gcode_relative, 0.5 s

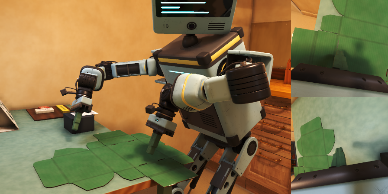R 594 -155 867, 41 35 -84, 8 -93 -35, 0. L 428 160 843, 42 -1 -91, -2 -100 0, 0. Base. Camera 923 895 1205, -53 -83 -19, -84 54 2

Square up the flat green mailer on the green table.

T1 G91 G1 X87.1 Y13.4 Z2.5 A19.5 B-1.2 C4.4 S0.0
T2 G91 G1 X-73.2 Y-84.3 Z2.0 A-0.2 B0.2 C0.5 S0.3
